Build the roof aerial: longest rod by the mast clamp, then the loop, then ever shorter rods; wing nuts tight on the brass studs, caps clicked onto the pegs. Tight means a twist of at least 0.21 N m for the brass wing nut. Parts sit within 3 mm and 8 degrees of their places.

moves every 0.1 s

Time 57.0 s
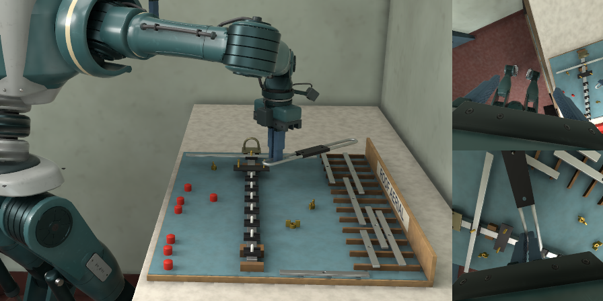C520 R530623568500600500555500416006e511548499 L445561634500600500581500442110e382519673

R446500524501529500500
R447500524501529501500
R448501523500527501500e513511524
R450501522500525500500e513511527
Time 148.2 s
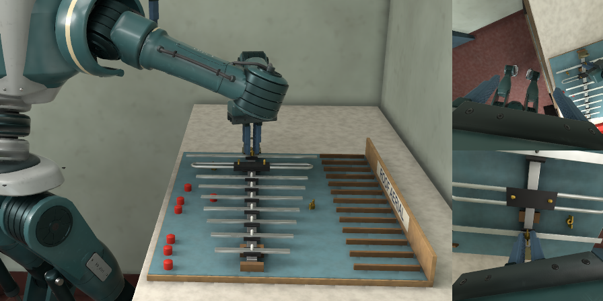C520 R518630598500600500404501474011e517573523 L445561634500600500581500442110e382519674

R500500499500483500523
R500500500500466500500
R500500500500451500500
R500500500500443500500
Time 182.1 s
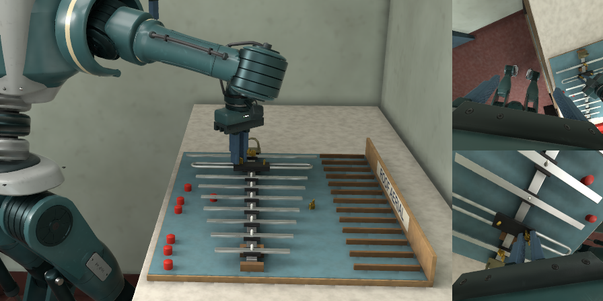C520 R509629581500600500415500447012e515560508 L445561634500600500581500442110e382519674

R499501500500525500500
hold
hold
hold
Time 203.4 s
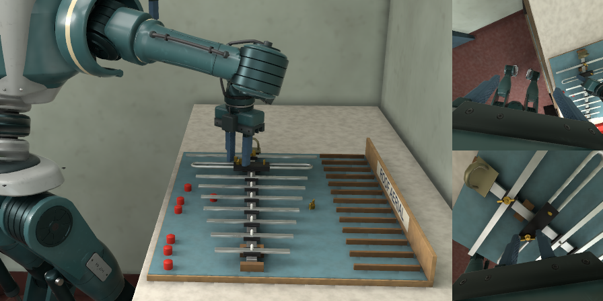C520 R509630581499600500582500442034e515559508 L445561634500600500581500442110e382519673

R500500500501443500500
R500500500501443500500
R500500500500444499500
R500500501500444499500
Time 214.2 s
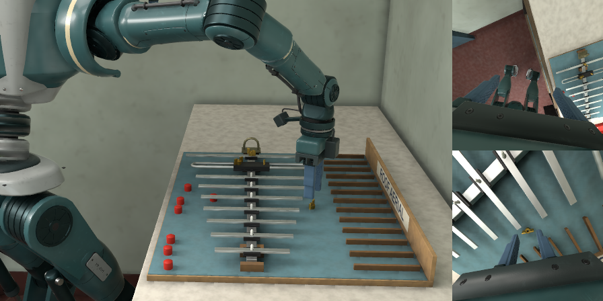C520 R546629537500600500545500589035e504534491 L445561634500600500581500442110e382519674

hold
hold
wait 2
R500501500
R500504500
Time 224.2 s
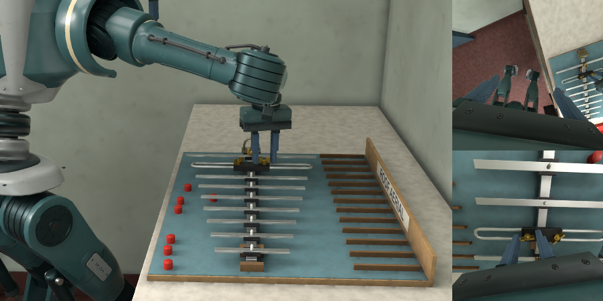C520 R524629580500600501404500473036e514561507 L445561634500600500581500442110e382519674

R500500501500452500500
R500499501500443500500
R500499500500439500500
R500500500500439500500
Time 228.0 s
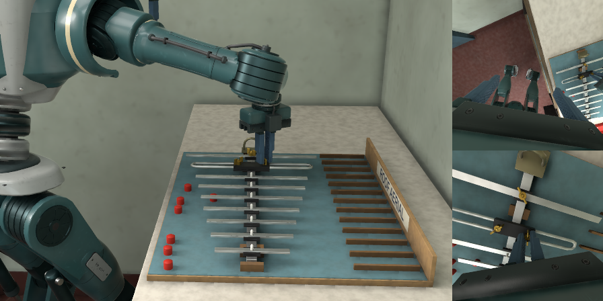C520 R524629580500600500594500535011e514561508 L445561634500600500581500442110e382519674

R500500499500562500500
R500500499499562500500
R500500499499562501500
R500501499500561501500
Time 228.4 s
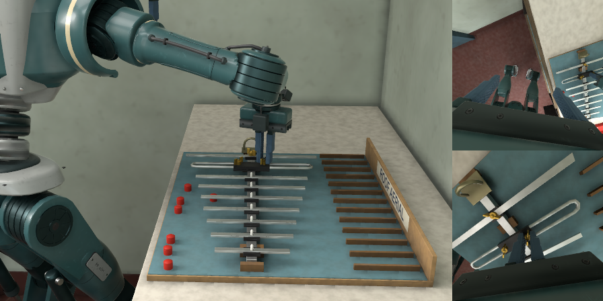C520 R524629580500600500586500450011e514561508 L445561634500600500581500442110e382519674

R500501499500561500500
R499500499499562500500
R499501499499562500500e501497500
R499501499499562501500
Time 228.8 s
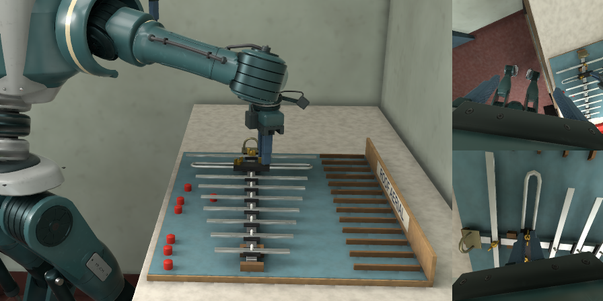C520 R524629580500600500516500401011e514561507 L445561634500600500581500442110e382519674

R499501499500561501500
R499501499500561501500
R499501499499562500500
R499501499499562500500
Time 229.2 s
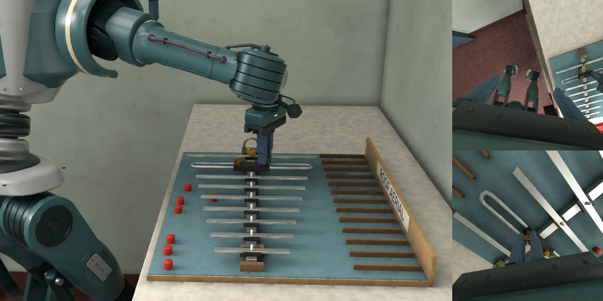C520 R524629580500600501443501418011e514561507 L445561634500600500581500442110e382519674

R499501500499560501500
R499501500500553501500
R499501500500543501500
R499501500500525500500
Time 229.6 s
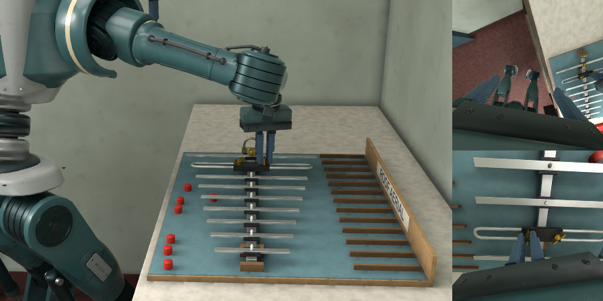C520 R524629580500600501401500485011e514561507 L445561634500600500581500442110e382519673

hold
hold
hold
R499501500500484501523
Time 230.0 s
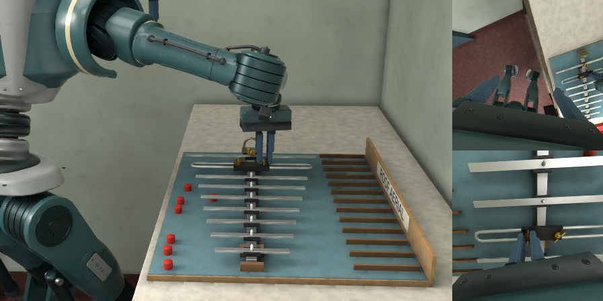C520 R524629580500600501401501486011e514561507 L445561634500600500581500442110e382519674

R499501500500466500500
R500500500500451500500
R501499500500443500500
R501500500500439500500
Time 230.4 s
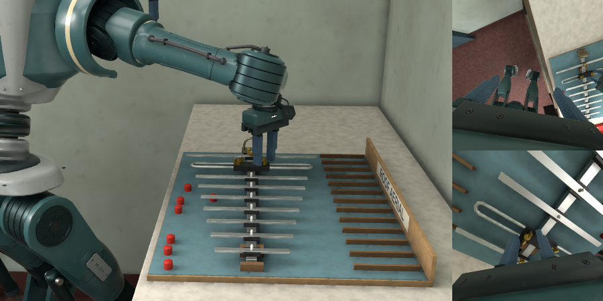C520 R524629580499600500434500425034e514561507 L445561634500600500581500442110e382519673

R500500500500438500500
R500500500501438500500
R500500500501438500500
R500500500501438500500
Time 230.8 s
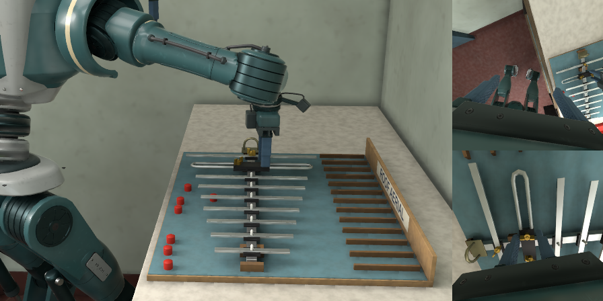C520 R524629580499600500517500401034e514561507 L445561634500600500581500442110e382519674

R500500500500438500500
R501500500500438499500
R501500500500438499500
R500500500501438500500
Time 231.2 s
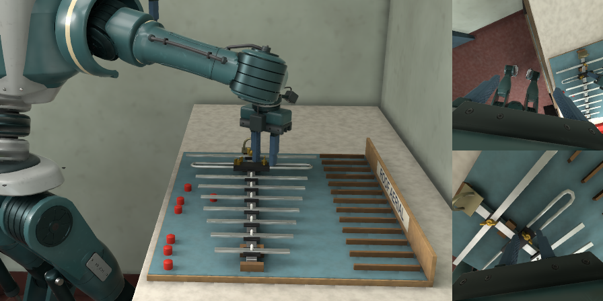C520 R524629580500600499587500451034e514561508 L445561634500600500581500442110e382519674

R500500500500438500500
R500500500500438500500
R500500501500438500500
R500500501500439500500
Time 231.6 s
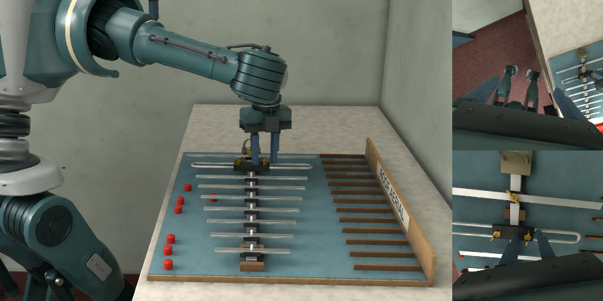C520 R524629580500600499593500537034e515561508 L445561634500600500581500442110e382519674

R500500500500438500500
R500500500500438500500
R500500500501438500500
R500500500501438500500
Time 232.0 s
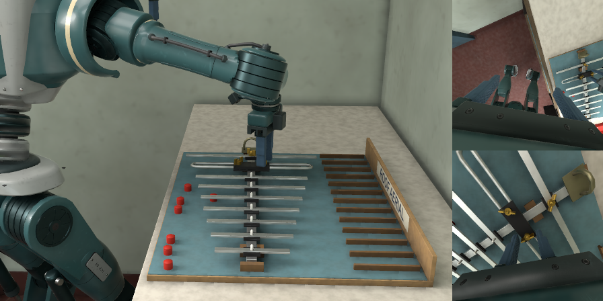C520 R524629580501600500530500595034e515560508 L445561634500600500581500442110e382519674

R500500500500438500500
R500500500500438500500
R500500500500438500500
R500499500500438500500
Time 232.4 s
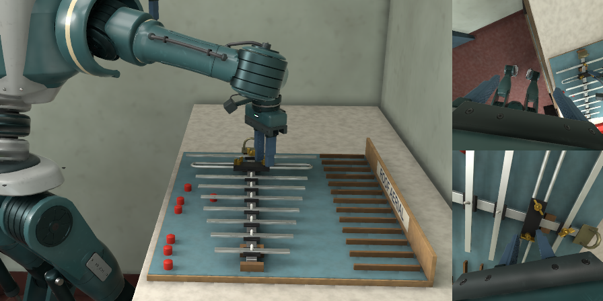C520 R524629580501600501445500584034e515560507 L445561634500600500581500442110e382519674

R499499500500440500500
R499500500500447500500
R499501500500457500466
R500501500500475500500
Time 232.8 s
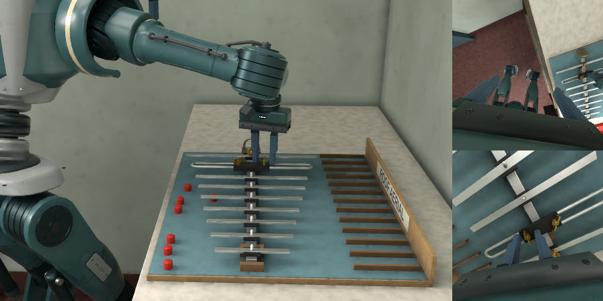C520 R524629580500600501404500529025e515559507 L445561634500600500581500442110e382519674

R500500500500491500500
hold
R499500500500500500500
hold
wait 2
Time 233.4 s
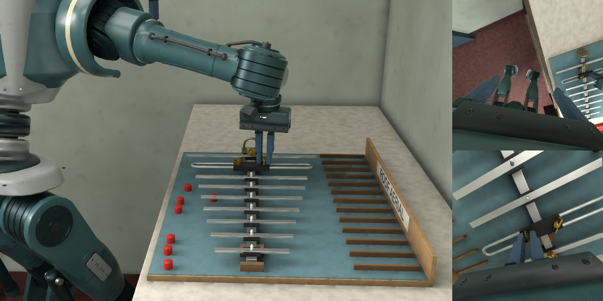C520 R524629580500600501403500526012e515559507 L445561634500600500581500442110e382519674

R500500500500516500500
R500500500500533500500
R500500500500548500500
R500500500500557500500
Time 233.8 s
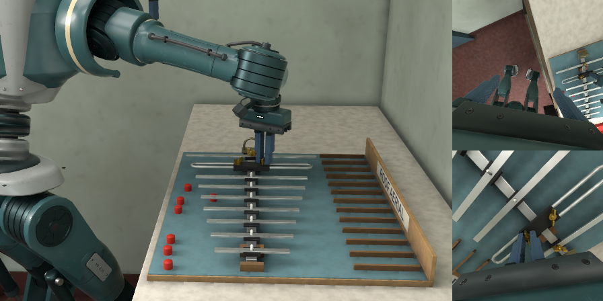C520 R524629580501600501421500562012e515560507 L445561634500600500581500442110e382519674

R500500500500561501500
R500500500500562501500
R500500500500562500500e501498502
R500500500500562500500
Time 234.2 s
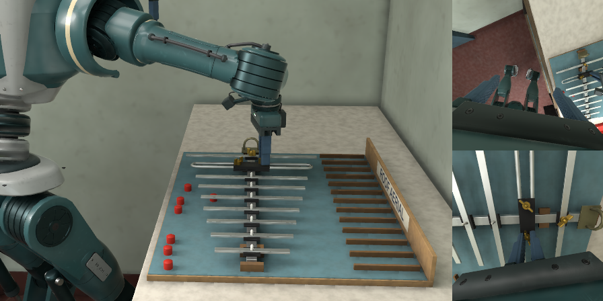C520 R524629580500600500487500599012e515560507 L445561634500600500581500442110e382519674

R500500500500562500500
R500500500500562500500
R500500500499562500500
R500500500500562501500
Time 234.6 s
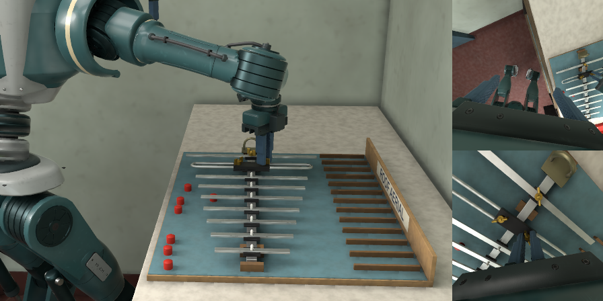C520 R524629580501600500576500565012e515560508 L445561634500600500581500442110e382519674

R500500500500562500500
R500500499500562500500
R500500499499562500500
R500500499500562500500
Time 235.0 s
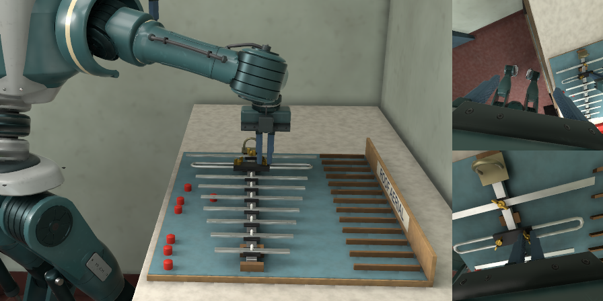C520 R524629580500600499598500483011e514561508 L445561634500600500581500442110e382519674

R500500500500562500500
R500500500500562500500
R500500500499562501500
R500500500500562500500
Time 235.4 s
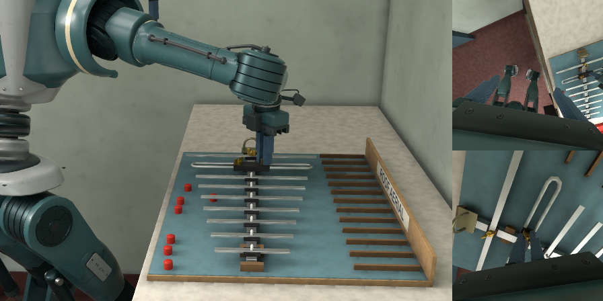C520 R524629580500600500558500419011e514561507 L445561634500600500581500442110e382519674

R500500500500562500500
R500500499500562500500
R500500499499562501500
R500500499499562501500
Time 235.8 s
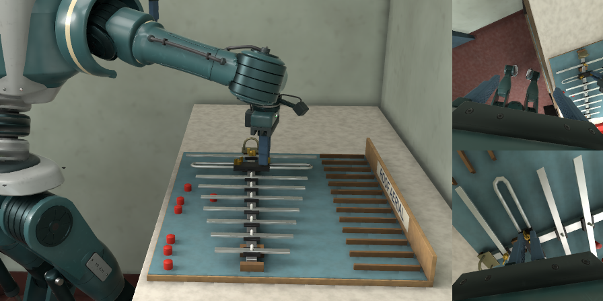C520 R524629580500600501474501403011e514562507 L445561634500600500581500442110e382519674

R500500499499562500500
R500500499499561500500e501497501
R500500499499553500500
R500500499499543500500
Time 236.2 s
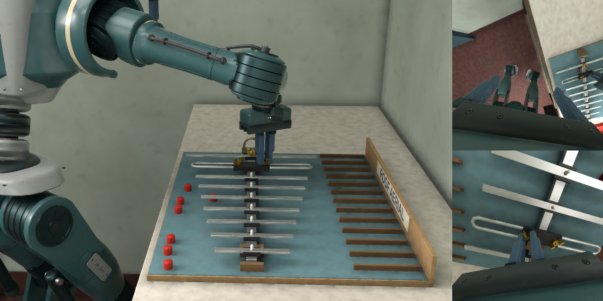C520 R524629580500600501406500465011e514561507 L445561634500600500581500442110e382519674

R499500499500525500500
R499500499500510500500
hold
hold
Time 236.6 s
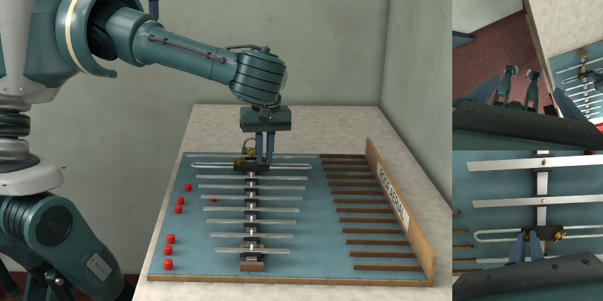C520 R524629580501600501401501488011e514561507 L445561634500600500581500442110e382519674

R499500499499485501523
R499500500499469501500
R499500500500455500500
R500500500501447500500
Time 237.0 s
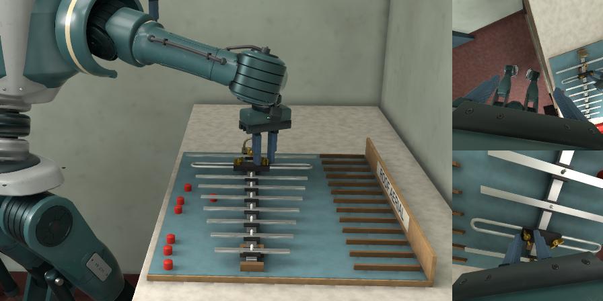C520 R524629580500600500408500461025e514561507 L445561634500600500581500442110e382519673

R500500499500444500500
R500500500500444500500
R500500500500444500500
R501500500500443500500
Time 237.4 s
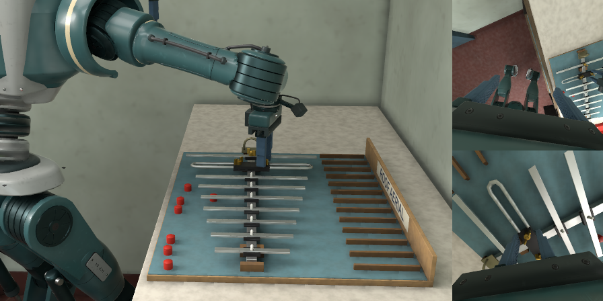C520 R524629580499600500473500404034e514561507 L445561634500600500581500442110e382519674

R501500500501443500500
R500500500501444500500
R500500500500444499500
R500500500500443499500
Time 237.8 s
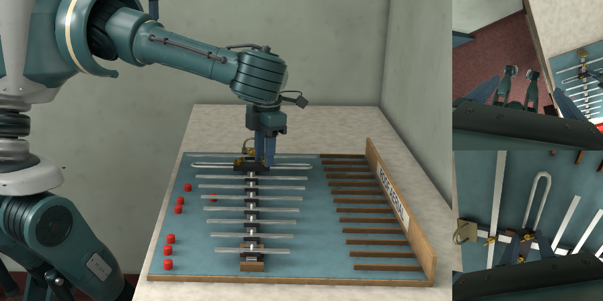C520 R524629580500600500551500414034e514561508 L445561634500600500581500442110e382519674

R500500500500443500500
R501500500500444500500
R501500500500444500500
R500500500501444500500
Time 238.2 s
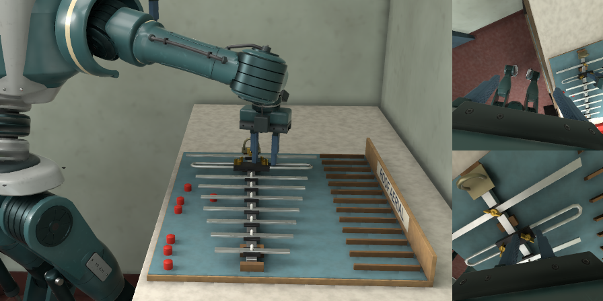C520 R524629580500600499598500478034e515561508 L445561634500600500581500442110e382519674

R500500500501444500500
R500500500500445500500
R500500501500451500500
R500500501500461500466
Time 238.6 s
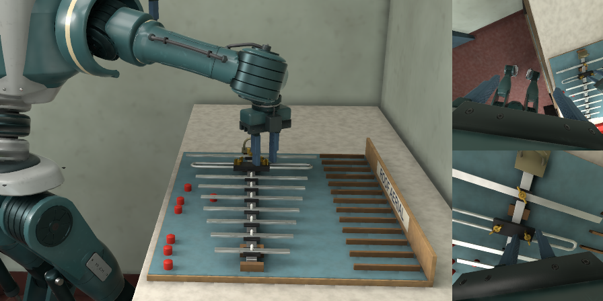C520 R524629580500600500586500552034e515561508 L445561634500600500581500442110e382519674

R500500500500477500500
hold
hold
hold
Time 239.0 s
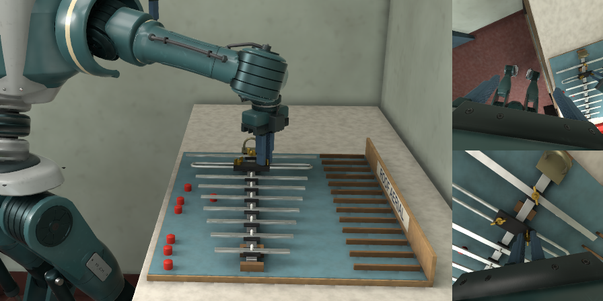C520 R524629580500600500573500568012e515561508 L445561634500600500581500442110e382519674

R500500500500500500500
hold
hold
R500500500500515500500
R500500500500531500500
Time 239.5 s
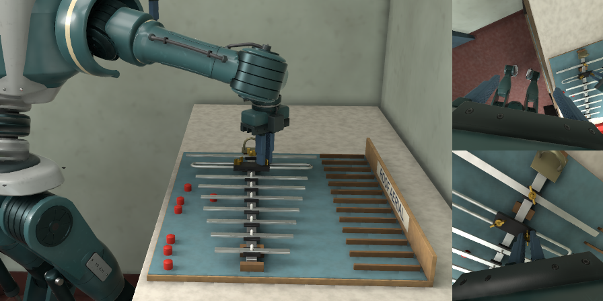C520 R524629580500600499578500563012e515561508 L445561634500600500581500442110e382519674

R500500500500544500500
R500500500500551500500
R500500500500555500500
R500500500500557500500
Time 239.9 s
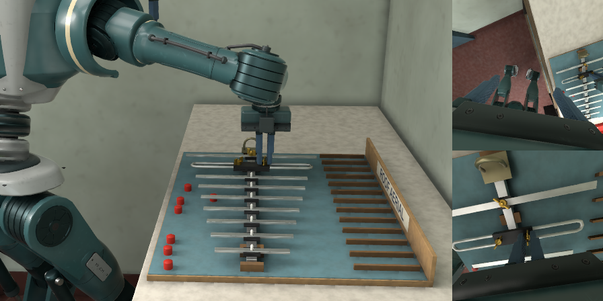C520 R524629580500600500599500488012e514561508 L445561634500600500581500442110e382519674

R500500500500557500500
R500500500500557500500
R500500500500556501500
R500500500500556501500
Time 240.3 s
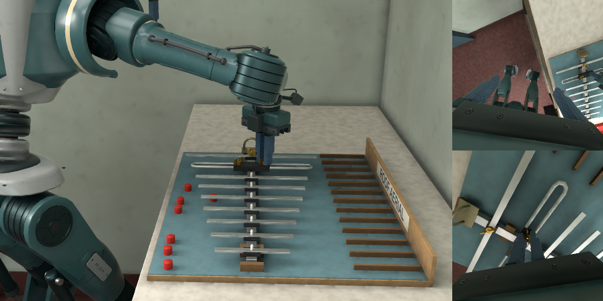C520 R524629580499600500560500420012e514562507 L445561634500600500581500442110e382519674

R500500500500557500500
R500500500499557500500
R500500499499556500500e501496500
R500500499500556500500
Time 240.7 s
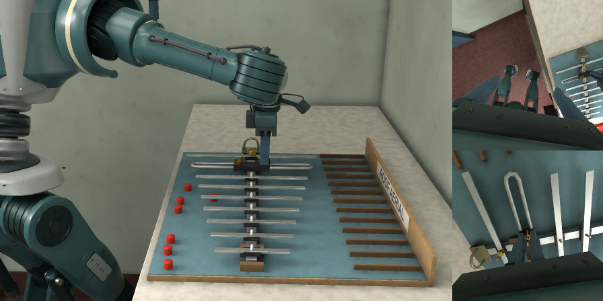C520 R524629580500600500484500401012e514561507 L445561634500600500581500442110e382519674

R499500500500557500500
R499500500500557500500
R499500500500557501500
R499501500500555501500
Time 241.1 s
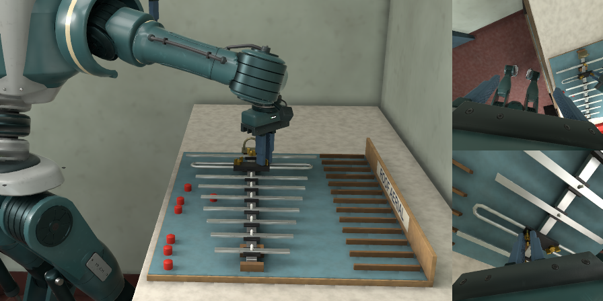C520 R524629580500600501417501444012e514561507 L445561634500600500581500442110e382519674

R499500500500548501500
R499500500499539501500
R499500500499523501500
R499500500500509500500
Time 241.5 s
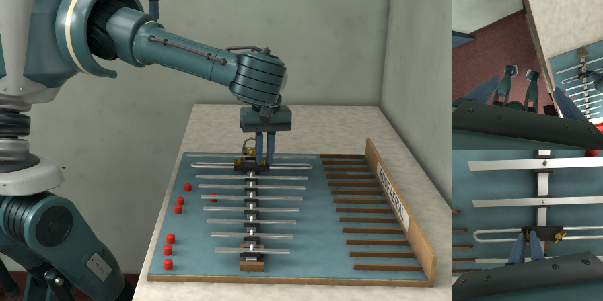C520 R524629580500600500401500487012e514562507 L445561634500600500581500442110e382519674

hold
hold
R500500500500484501522
R500500500500466501500
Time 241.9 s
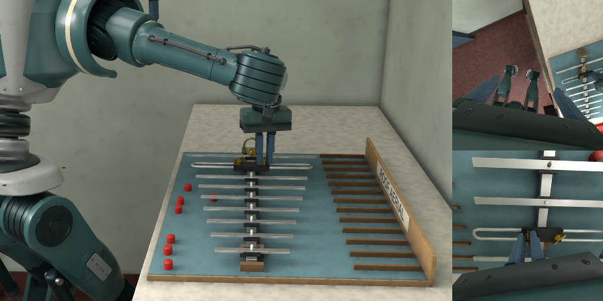C520 R524629580500600501404500474016e514562507 L445561634500600500581500442110e382519674

R500500500500451500500
R500500500500443499500
R500500500500439500500
R500500500500438500500
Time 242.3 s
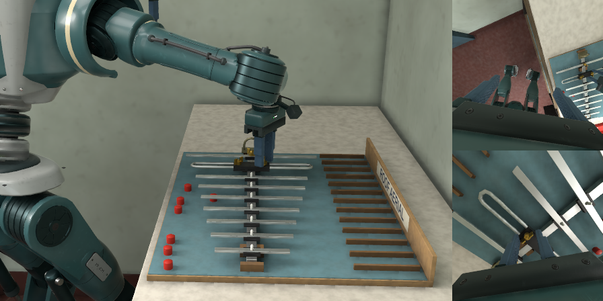C520 R524629580499600500453500412034e514562507 L445561634500600500581500442110e382519674

R500500500501438500500
R500500500501438500500
R501500499500438500500
R501500500500438500500
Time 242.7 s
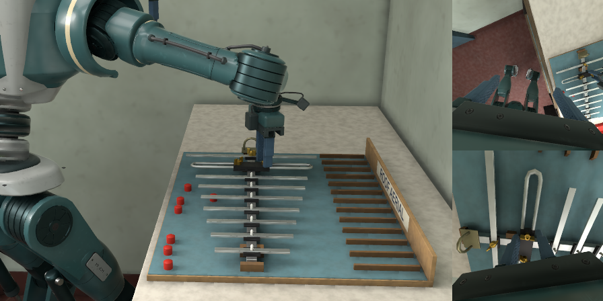C520 R524629580499600499539500408034e514561508 L445561634500600500581500442110e382519674

R500500500500438500500
R500500500501438500500
R500500500501438500500
R501500500501438500500
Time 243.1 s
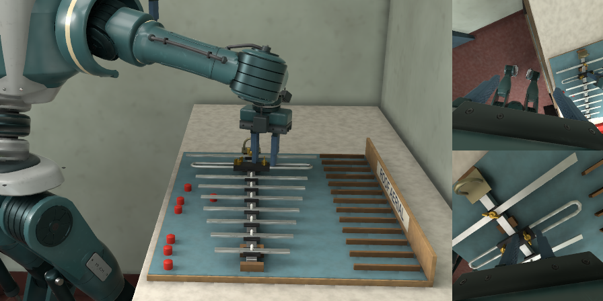C520 R524629580500600500596500472034e514561508 L445561634500600500581500442110e382519674

R500500500500438500500
R500500500500438499500
R500500501501438500500
R500500500500438500500
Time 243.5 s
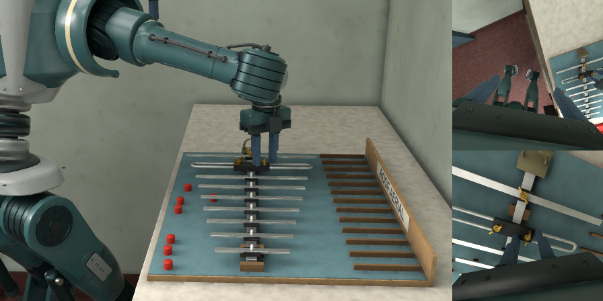C520 R524629580500600500582500557034e515561508 L445561634500600500581500442110e382519674

R500500500500438500500
R500500500500438500500
R500500500501438500500
R500500501501438500500
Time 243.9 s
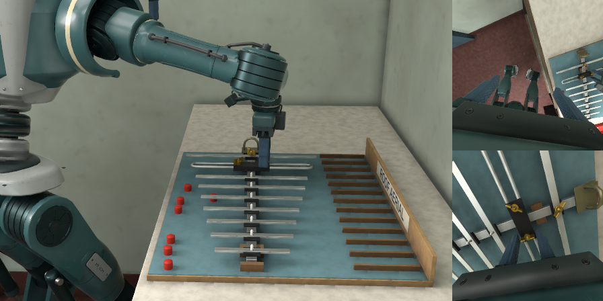C520 R524629580501600500508500600034e515560508 L445561634500600500581500442110e382519674

R500500501500438500500
R500500500500438500500
R499500500500438500500
R499500500500440500500
